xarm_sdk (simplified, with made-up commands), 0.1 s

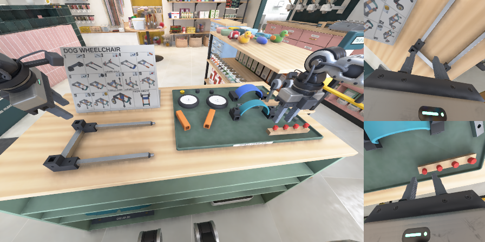R 424 -431 89, -1 -1 -100, -3 -100 1, 38. L 466 310 173, 39 0 -92, -83 -42 -35, 44. Base. Head -7 43. Camera 122 -10 408, 72 -9 -69, -12 -99 0
right.set_servo_cartesian([423.7, -430.7, 88.7, 179.5, 0.7, -1.8])
right.set_gripper_position(296)
left.set_servo_cartesian([466.4, 309.8, 173.0, -158.9, -9.5, -66.9])
left.set_gripper_position(344)
base.move(0.0, 0.0, 0.0)
head.move(-6.9, 43.4)

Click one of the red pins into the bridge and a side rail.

right.set_servo_cartesian([425.1, -432.4, 61.6, 180.0, 0.1, -1.7])
